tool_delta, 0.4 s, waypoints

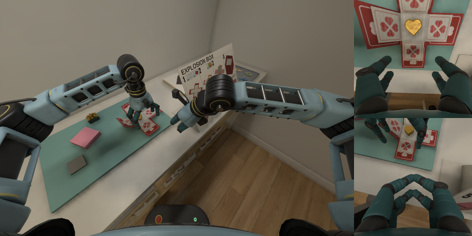R 1 361 290, -45 85 28, 53 0 85, 0, tips 19 -3 130, 19 6 131, -19 5 130, -19 -5 130. L -136 390 340, 1 100 0, 68 -1 73, 86, tips 19 51 131, 19 -51 131, -19 -51 132, -19 51 131. Base. Camera 1280, 0 75 66, 100 0 0

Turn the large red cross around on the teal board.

R500500500500499500500t500525483i500462470m500464471r500536471 L494502563500501502502t500500500i500499500m500499500r500501500 B500500500
